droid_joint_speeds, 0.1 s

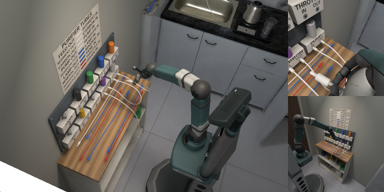R joints 24 5 112 36 66, 537 -176 1107, 36 44 -82, 21 -90 -38, 0, tips 18 38 106, 19 53 108, 7 45 63. Torso joints 625. Base. Camera 115 889 2517, 18 -57 -80, -92 -38 6

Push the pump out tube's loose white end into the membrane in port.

[-0.16, 0.64, -0.67, 0.07, 0.65, 1.00, 0.000, 0.000, 0.000, 0.000, 0.000, 0.000, 0.000, 0.000, 0.000, 0.000, 0.000, 0.000, 0.00]
